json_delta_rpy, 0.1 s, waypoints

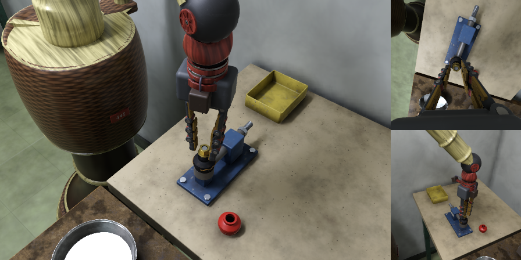R 556 -5 135, -1 0 -100, 86 51 -1, 30. Camera 886 -322 665, -51 45 -73, 66 75 0

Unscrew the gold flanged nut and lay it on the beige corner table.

{"arm": {"position": {"x": 0.2, "y": 0.3, "z": -0.7}, "rotation": {"roll": 0.0, "pitch": 0.0, "yaw": -17.5}}}
